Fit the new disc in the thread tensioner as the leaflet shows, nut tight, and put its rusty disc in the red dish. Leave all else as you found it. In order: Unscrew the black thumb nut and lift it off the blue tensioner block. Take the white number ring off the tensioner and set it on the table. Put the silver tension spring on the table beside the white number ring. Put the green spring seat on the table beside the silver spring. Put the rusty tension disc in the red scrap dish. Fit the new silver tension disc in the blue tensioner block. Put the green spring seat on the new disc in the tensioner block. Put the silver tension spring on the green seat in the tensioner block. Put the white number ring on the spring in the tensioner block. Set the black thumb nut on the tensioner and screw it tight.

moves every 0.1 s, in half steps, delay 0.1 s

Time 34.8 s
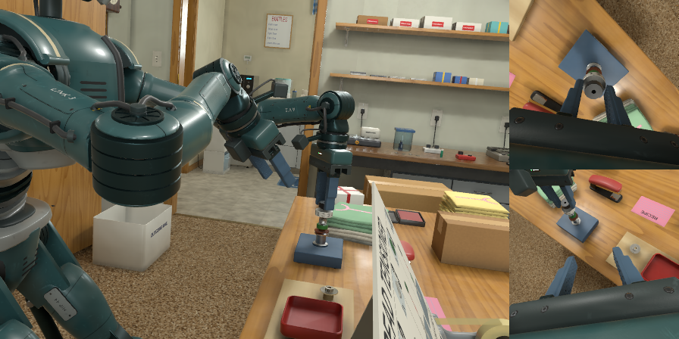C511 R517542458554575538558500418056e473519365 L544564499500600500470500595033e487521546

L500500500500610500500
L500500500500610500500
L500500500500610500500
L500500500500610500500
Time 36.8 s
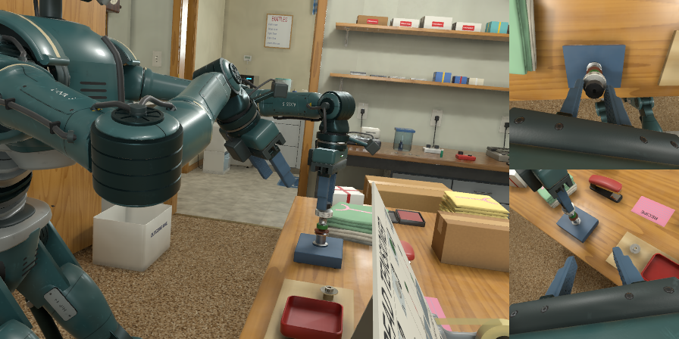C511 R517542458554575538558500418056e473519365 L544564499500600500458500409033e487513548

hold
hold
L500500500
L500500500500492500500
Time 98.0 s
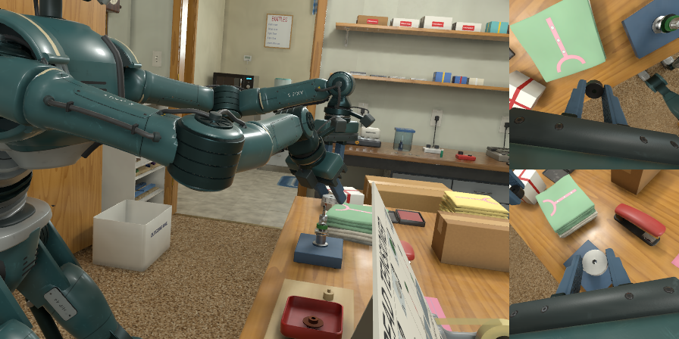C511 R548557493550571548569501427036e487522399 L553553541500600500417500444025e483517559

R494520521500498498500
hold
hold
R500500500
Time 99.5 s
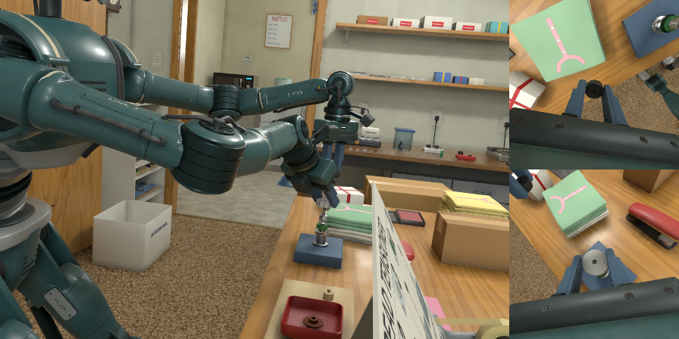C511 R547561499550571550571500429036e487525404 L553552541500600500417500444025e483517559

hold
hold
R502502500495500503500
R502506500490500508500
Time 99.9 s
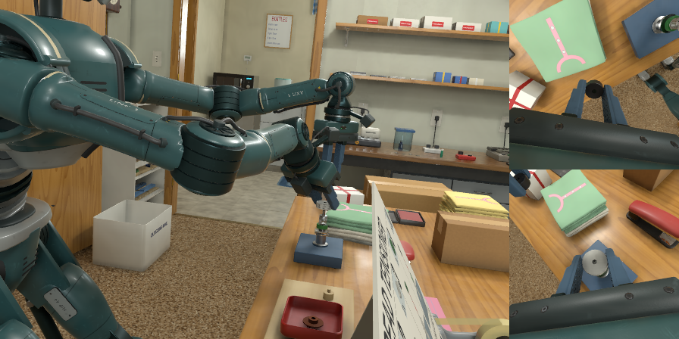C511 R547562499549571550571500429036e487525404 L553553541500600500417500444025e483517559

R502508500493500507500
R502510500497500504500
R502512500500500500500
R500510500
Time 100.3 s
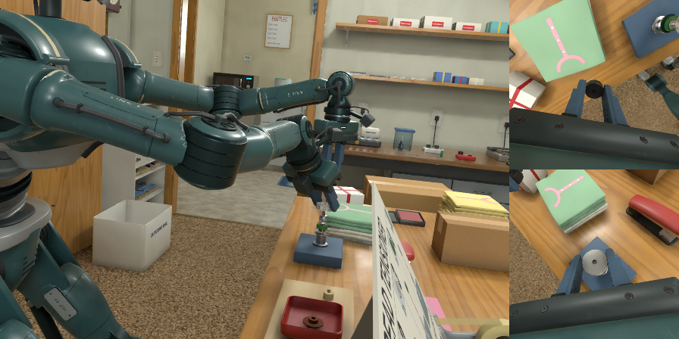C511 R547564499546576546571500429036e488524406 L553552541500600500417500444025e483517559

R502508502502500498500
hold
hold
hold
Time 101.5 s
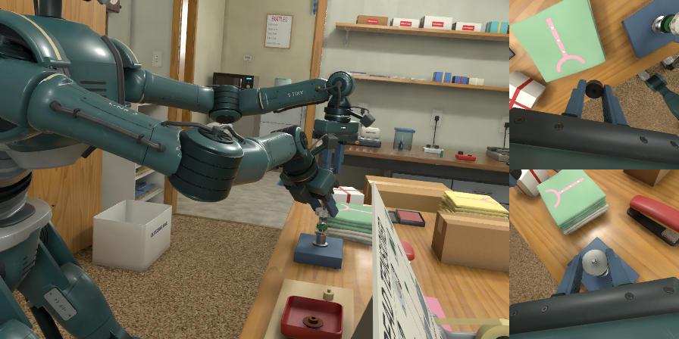C511 R547566499550571550570500429038e487527404 L553553541500600500417500444025e483517559

hold
hold
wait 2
R500500498
hold
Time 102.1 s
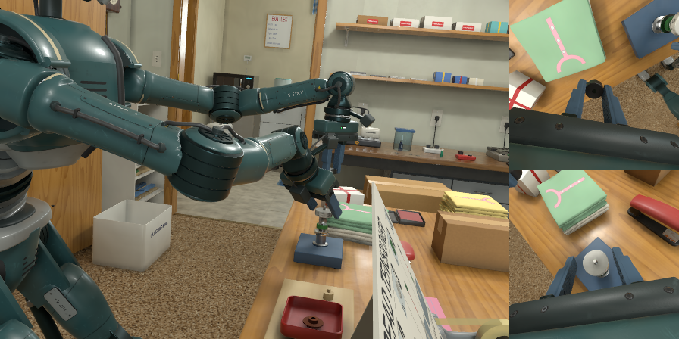C511 R547566499550571550570501429056e487527404 L553553541500600500417500444025e483517559

hold
hold
R487482485 L496502487
R471462470 L493502472
R463452458e499474445 L490504449
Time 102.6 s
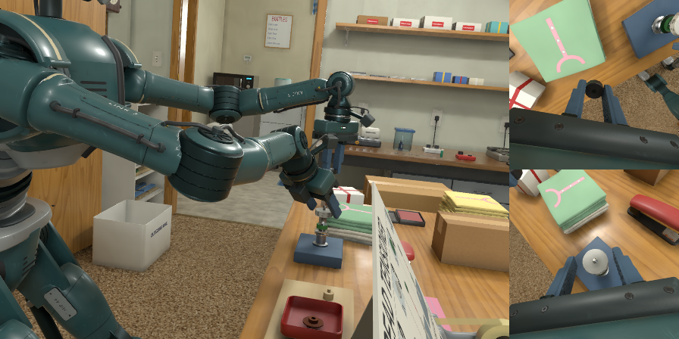C511 R546566499549571550570501429056e487527402 L553553540500600500418500443025e482517559

R461456451 L489506433
R454466434498502500500 L485510422
R449476419500506500500 L484510417e511520467
R446482410500506500500 L484508417e509522463
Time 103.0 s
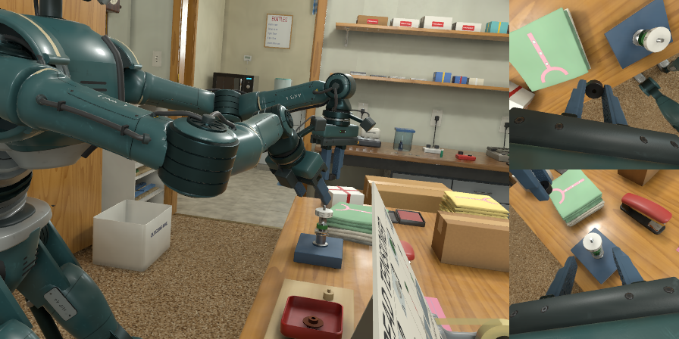C511 R537556487550571549570500428056e485522389 L550554526500600501417500444025e484520555

R447486408500506502500 L484506417e510518461
R447486408500508502500 L483508419e509510463
R446486410 L486510424
R457490426500504500500 L489512441
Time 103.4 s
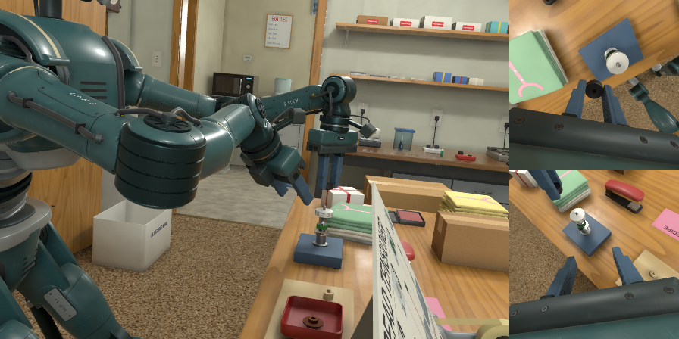C511 R525552468553571547566500425056e476521370 L546556509500600501418500443025e486524547

R469494449498504500500 L493516462
R485498475 L498520481
R496500491500502502500 L498522491
L499514496
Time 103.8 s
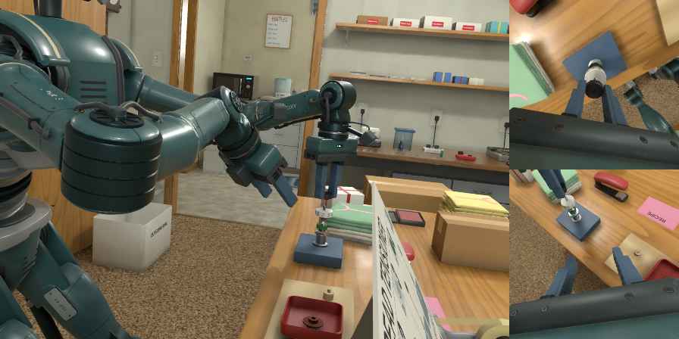C511 R518550456554571545564500423056e468520359 L544559499500600501417500443025e487525542

hold
hold
hold
L500500502
L499500504
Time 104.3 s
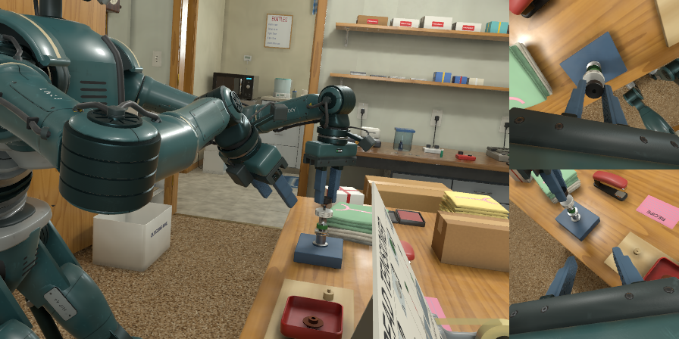C511 R518550456554571545564500423056e468520359 L544561499500600501417500444025e486526542

L500502502
L500504500
L500506500
L500508500
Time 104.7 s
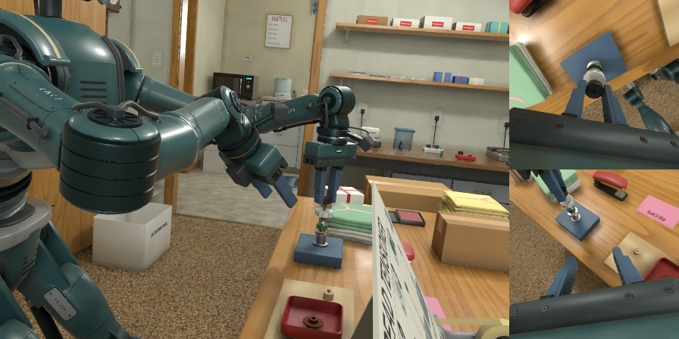C511 R518550456554571545564500423056e468520359 L544561499500600501418500443025e486527542

L500508500
L500508500
hold
hold
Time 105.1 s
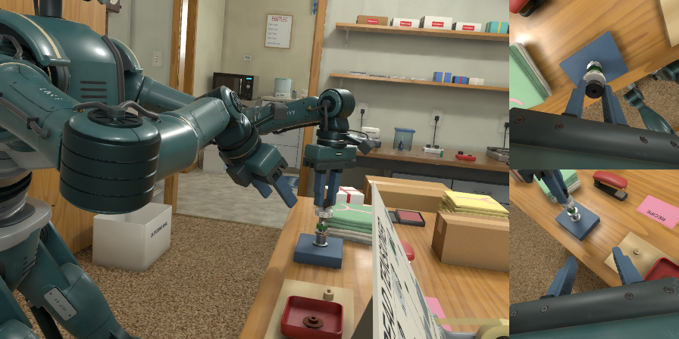C511 R518550456554571545564500423056e468520359 L544563499500600501417500444025e486527542

hold
L500504500
L500506500500508500500
L500504500500546500500
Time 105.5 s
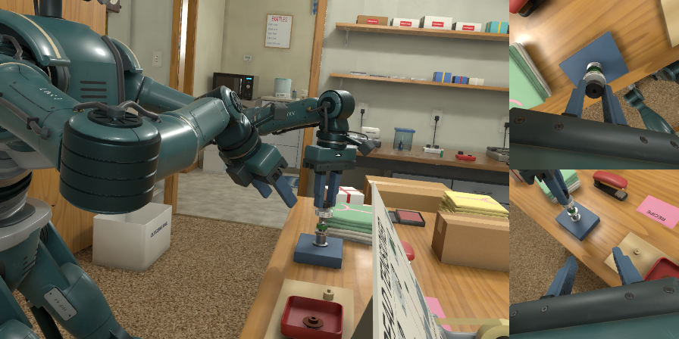C511 R518550456554571545564500423056e468520359 L544564499500600501417500444025e486527542

L500502502500586500500
L500502502500606500500
L498502502500610500500
L498502502500610500500
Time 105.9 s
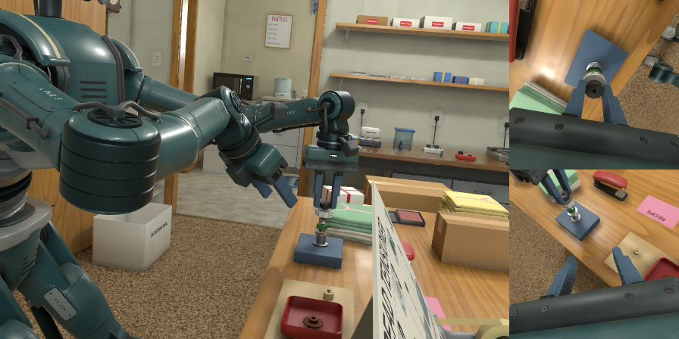C511 R518550456554571545564500423056e468520359 L544564499500600500400500503025e486526544

L498502502500610500500
L498502502502612500500
L498502502502612500500
L498502502500610500500
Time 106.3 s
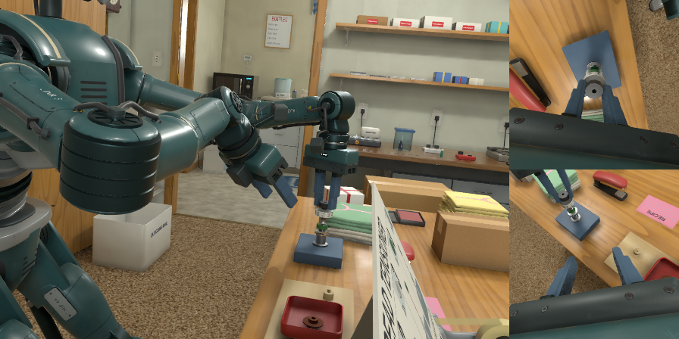C511 R518550456554571545564500423056e468520359 L545564499500600500434500575025e487523545

L496502501502610500500
L496502501502610500500
L495502503502610502500e500500502
L495502503502612502500
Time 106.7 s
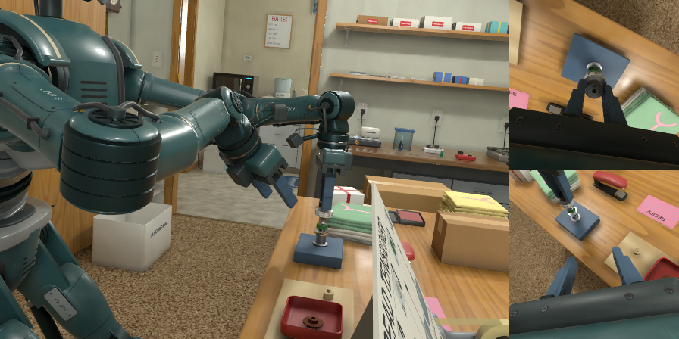C511 R518550456554571545564500423056e468520359 L545564499501600500509500600025e487520546

L495502503502612502500
L495502503502610502500
L495502503502610500500
L495502503502610500500
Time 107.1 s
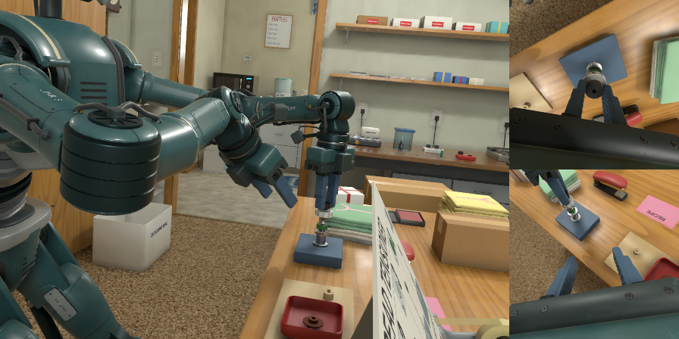C511 R518550456554571545564500423056e468520359 L545564499501600500579500561025e487519547

L497502504502610500500
L497502505502610500500
L497502505502610500500
L497502505502612500500
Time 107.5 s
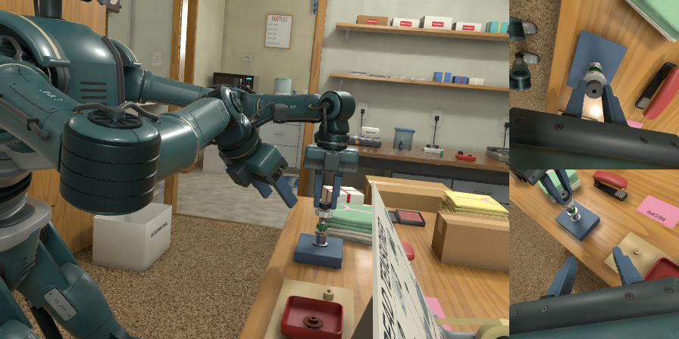C511 R518550456554571545564500423056e468520359 L544564499500600499600500494025e487517547

L497502504502610498500
L497502504502610498500
L499502504502610500500
L499502504502610500500
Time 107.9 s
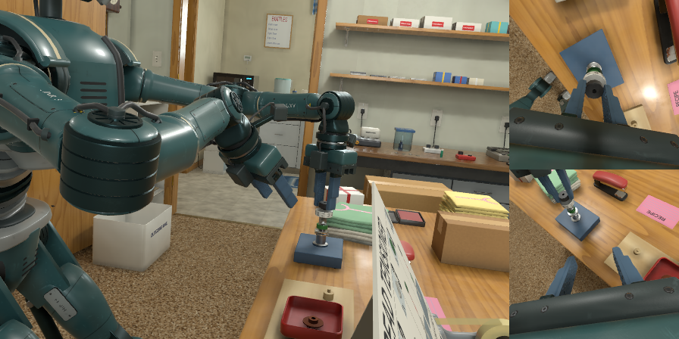C511 R518550456554571545564500423056e468520359 L544564499500600500563500423025e487515548

L499502504502610500500
L499502504502612500500
L499502504502602500500
L499502504502566500500
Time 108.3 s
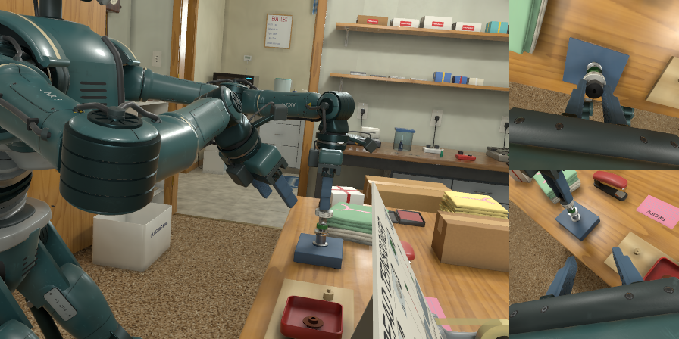C511 R518550456554571545564500423056e468520359 L544564499500600500477500403025e487514548

L499502504502524500510
L498502502502504500508
hold
L500500500
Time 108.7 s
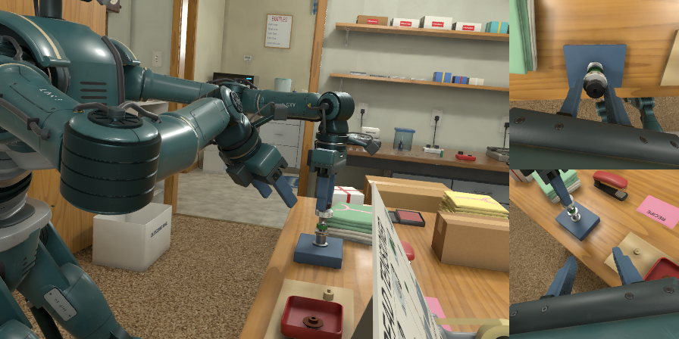C511 R518550456554571545564500423056e468520359 L544564499500600501458501409033e487513548

hold
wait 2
L500498500500454500500
L500500500500410500500
L500500500500392500500
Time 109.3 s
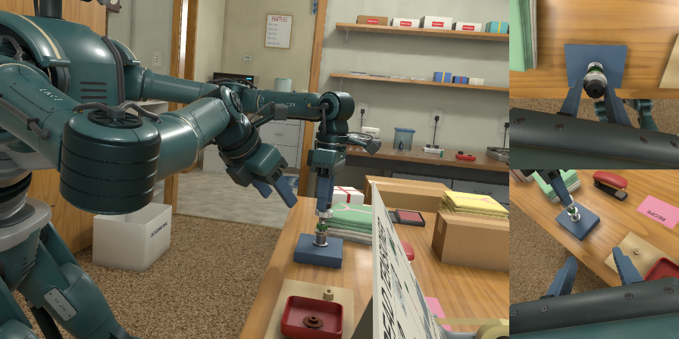C511 R518550456554571545564500423056e468520359 L544564499500600501470501405033e487513548

L500500498500392500500
L500500498500390498500e496514501
L500500500500392498500
L500500500500390500500
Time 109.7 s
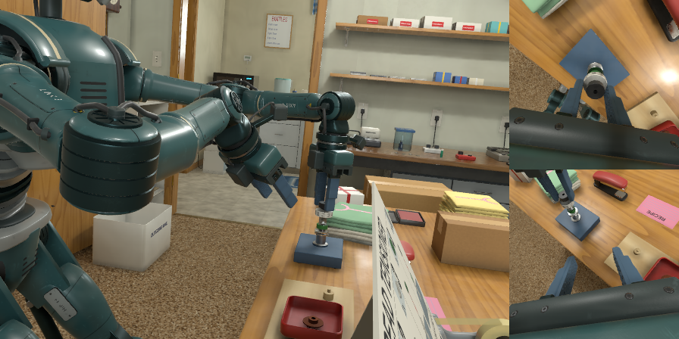C511 R518550456554571545564500423056e468520359 L544564499500600501548501412033e487515547

L500500500500390500500
L500500500500390498500
L500500500500390498500
L500500500500392500500
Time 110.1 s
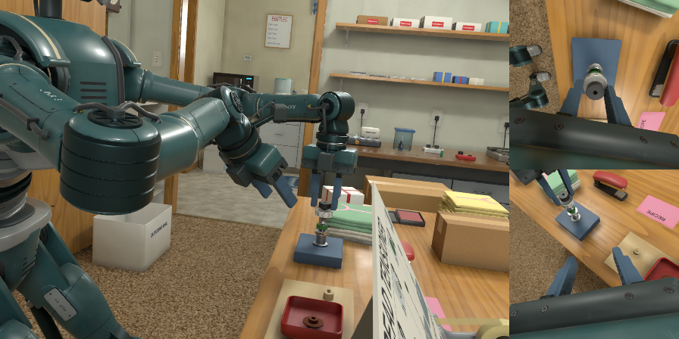C511 R518550456554571545564500423056e468520359 L544564499500600501597500474033e487516547

L500500500498392500500
L500500500500392500500
L500500500500390500500
L500500498500390498500
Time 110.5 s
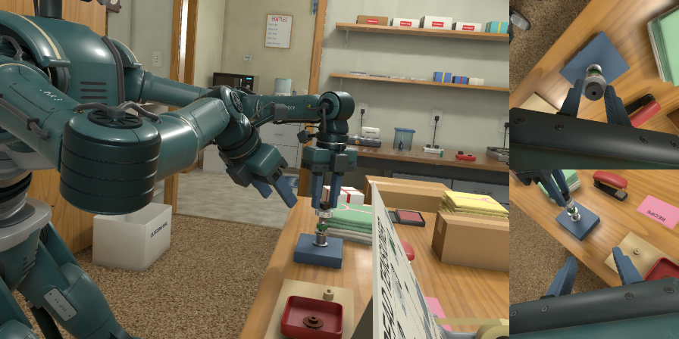C511 R518550456554571545564500423056e468520359 L544564499500600500586500551033e487518547

L500500500500392498500
L500500500500390500500e499514494
L500500500500390500500
R500500500 L500500500500390500500
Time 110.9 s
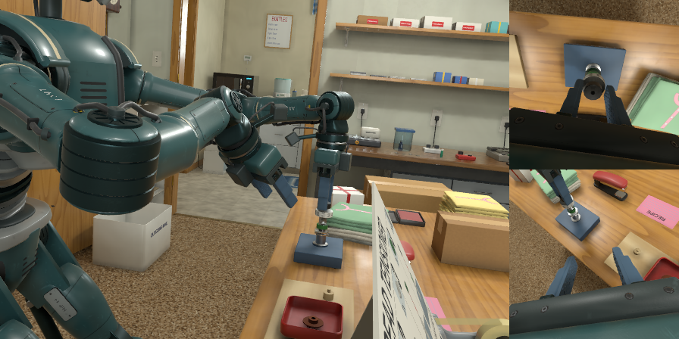C511 R518550456554571545564500423056e468520359 L544564499500600500522500598033e487520546

L500500500500392500500
L500500500500392500500
L500500500500390500500
L500500500500390498500
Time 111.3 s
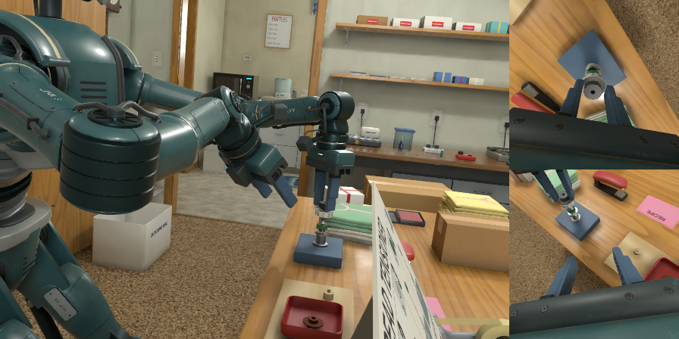C511 R518550456554571545564500423056e468520359 L544564499500600500445500583033e487522545

L500500500500390500500
L500500500500392500500e498518489
L500500500500392500500
L500500500500390500500
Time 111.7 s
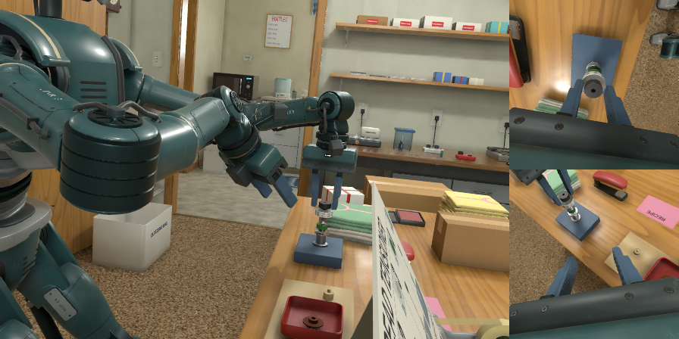C511 R518550456554571545564500423056e468520359 L544564499500600501402500517033e486525544

L500500500500396500479
L502500498500436500500
L505500497500484500500
L505500497500542500500
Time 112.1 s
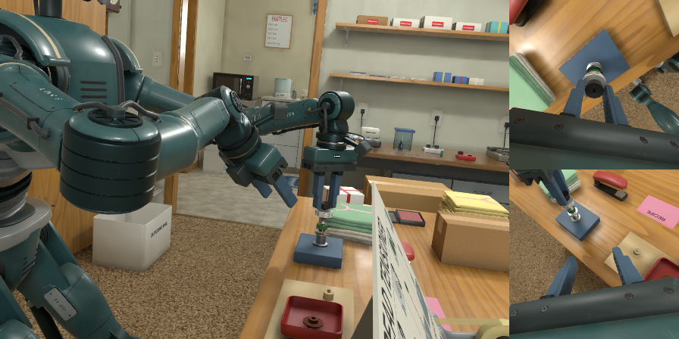C511 R518550456554571545564500423056e468520359 L544564499500600501412500452026e486527543

L504500499500588500500
L502500498500608500500
L502500498500612500500
L502500498500614500500
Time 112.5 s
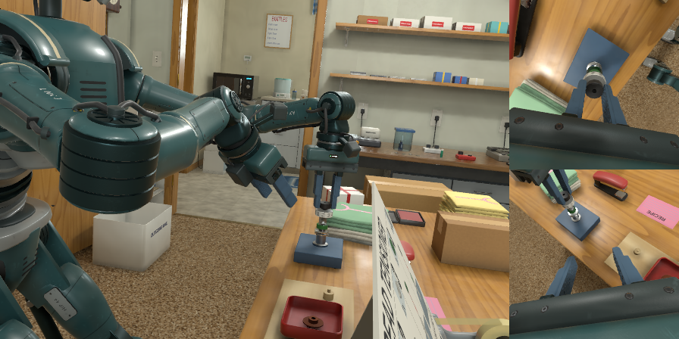C511 R518550456554571545564500423056e468520359 L544564499500600501401500490025e486525543

L502500498500614500500
L502500498500614500500
L500500498500614500500
L500500498500612500500
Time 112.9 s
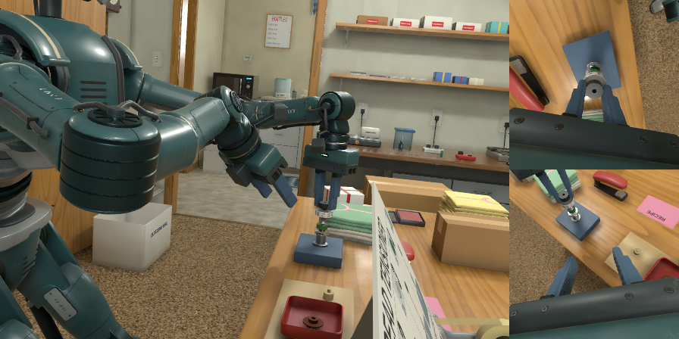C511 R518550456554571545564500423056e468520359 L545564499500600501432500573025e487522545

L500500498502612500500
L500500498502612500500
L500500500502610500500
L500500500500612500500
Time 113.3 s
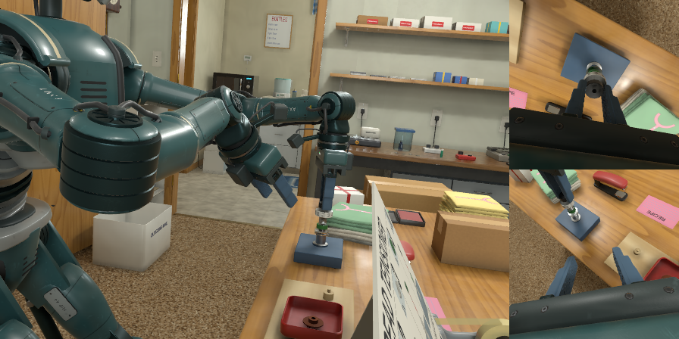C511 R518550456554571545564500423056e468520359 L545564499500600500507500600025e487520546

L500500500500612500500e502496500
L500500500502612500500
L500500502502610500500
L500500502500610500500
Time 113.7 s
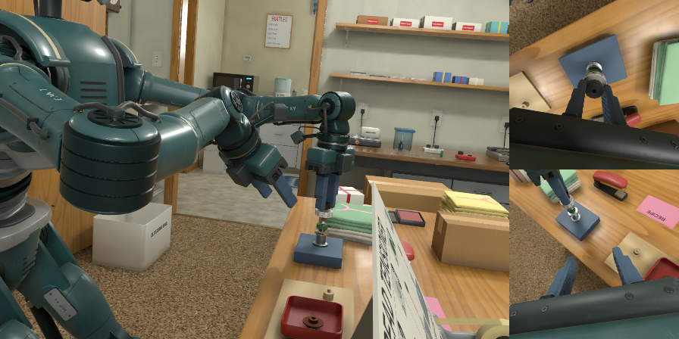C511 R518550456554571545564500423056e468520359 L545564499500600500578500562024e487518546

L502500502500610500500
L502500502500612500500
L502500502500610500500
L502500502502610500500
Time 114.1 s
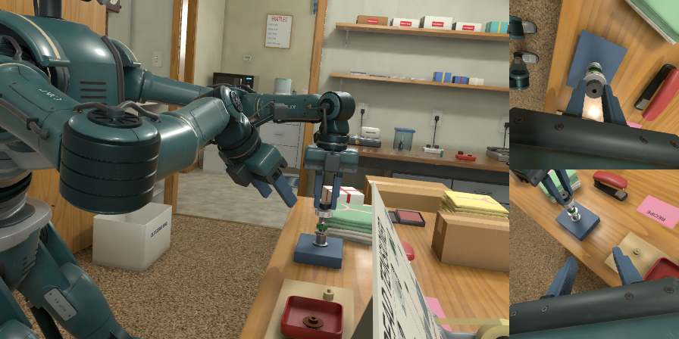C511 R518550456554571545564500423056e468520359 L544564498500600500599500486024e487516547

L502500502502610500500
L504500503500610500500
L504500503502610500500
L504500501502612500500
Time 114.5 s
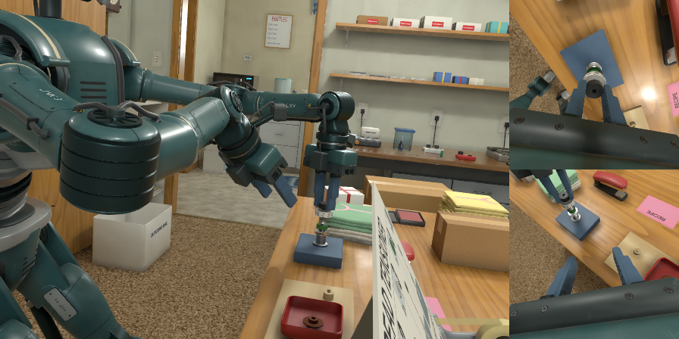C511 R518550456554571545564500423056e468520359 L544564499500600500565500424024e487515547

L504500501500610500500
L504500501500610500500
L504500501500604500500
L504500501500566500500
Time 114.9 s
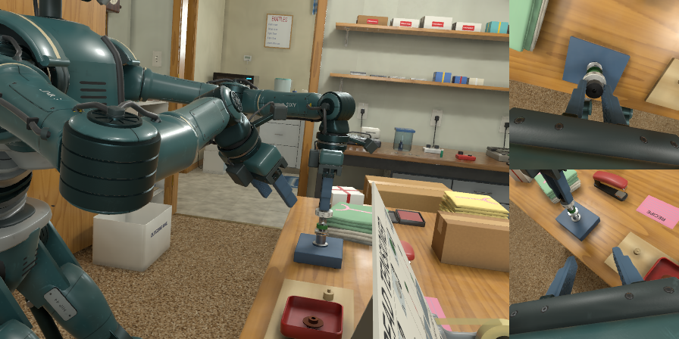C511 R518550456554571545564500423056e468520359 L544564499500600501489500401024e488513547

L504500499500524498510
L504500499500504498508
hold
hold
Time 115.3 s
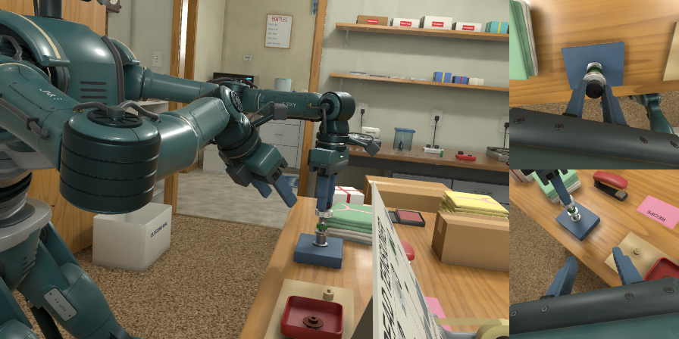C511 R518550456554571545564500423056e468520359 L544564499500600501451501413024e488513547

hold
L502500500500498500500
hold
hold
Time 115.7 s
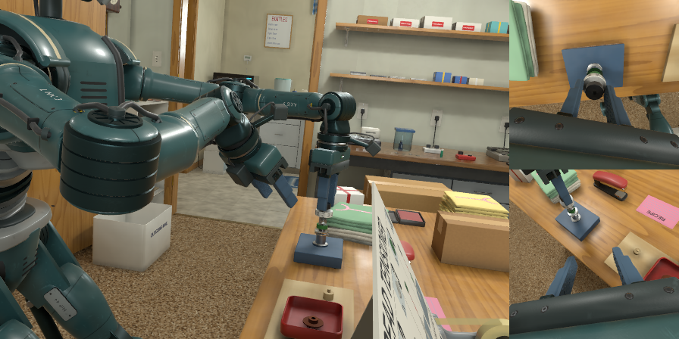C511 R518550456554571545564500423056e468520359 L545564499500600501451501413032e488513547

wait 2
L500500500500454500500
L500500500500408500500
L500502498500392500500e496516499
L498502498500390498500
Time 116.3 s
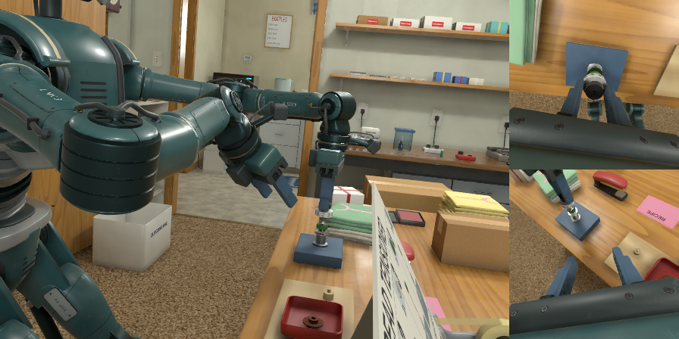C511 R518550456554571545564500423056e468520359 L545564499500600501482501402032e488513547

L500500500500390498500
L500498500500388500500
L500500500500388500500
L500500500500388500500
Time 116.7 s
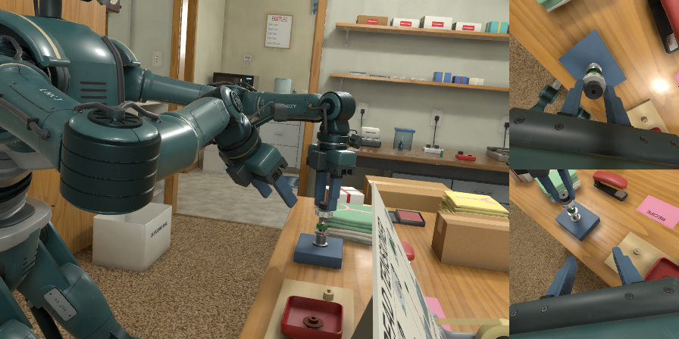C511 R518550456554571545564500423056e468520359 L545564499500600501559501419032e487515547

L500500500498390498500
L500500500500390498500
L500500500500388500500
L500500500500388500500
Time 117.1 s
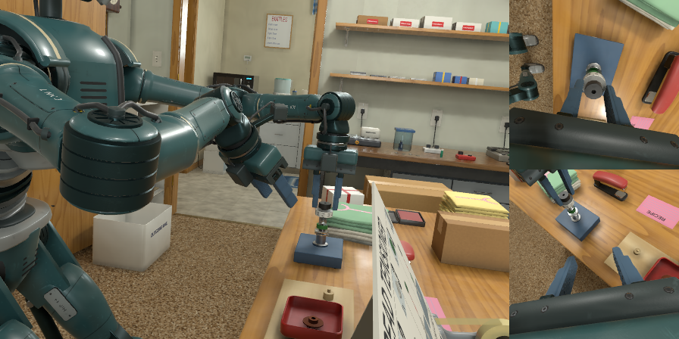C511 R518550456554571545564500423056e468520359 L545564499500600501599500489032e487517547

L500500500500388500500
L500500500500390500500
L500500500500390498500
L500500500500390498500
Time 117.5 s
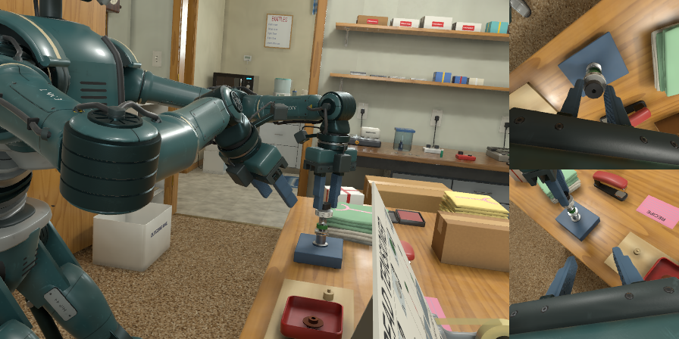C511 R518550456554571545564500423056e468520359 L545564499500600501576500565032e487518546

L500500500500388500500
L500500500500388500500e499514494
L500500500500390500500
L500500500500390500500
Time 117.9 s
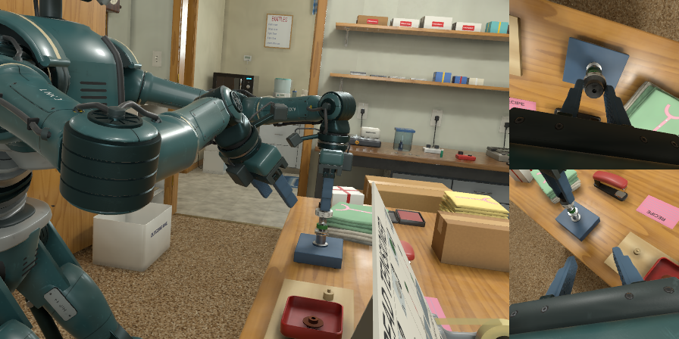C511 R518550456554571545564500423056e468520359 L545564499500600501503499600032e487520545

L502500500500390498500
L500500500500390498500
L500500500500390500500
L500500498500390500500
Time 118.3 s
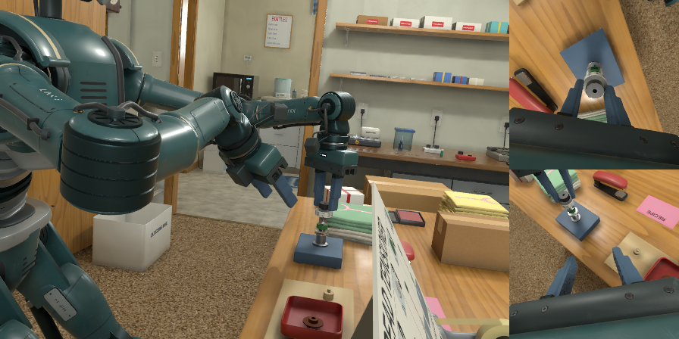C511 R518550456554571545564500423056e468520359 L545564499500600501430500571032e487522545

L500500500500388500500
L500500500500388500500e498516491
L500500500500390500500
L500500500500398500500
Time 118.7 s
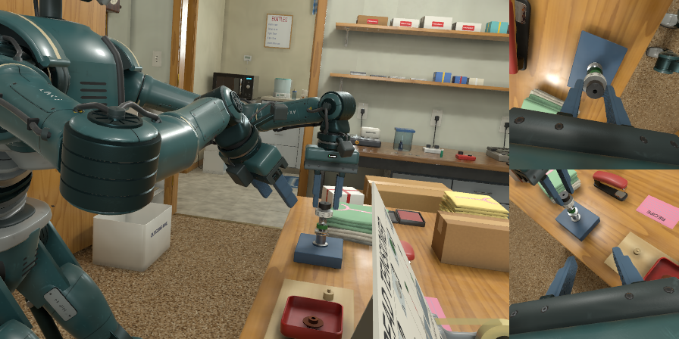C511 R518550456554571545564500423056e468520359 L545564499500600501400500507032e486525543

L500500500500436500500
L500500500500476498500
hold
L500500500500500500479
